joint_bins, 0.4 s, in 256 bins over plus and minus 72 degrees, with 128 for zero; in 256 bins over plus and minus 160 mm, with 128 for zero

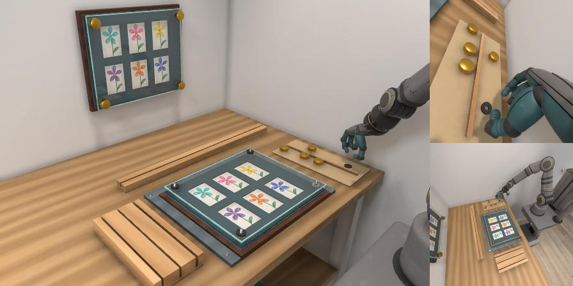R joints 89 22 43 123 -5 8 -18, 374 -286 40, -2 4 -100, 87 -49 -4, 16, tips 14 19 90, 14 59 92, 5 36 62. Torso joints 532. Base. Camera 12 585 511, 64 -62 -45, -68 -73 2

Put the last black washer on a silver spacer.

129 135 128 129 125 123 121 51 128 128 128 128 128 128 128 128 128 128 128 128 128
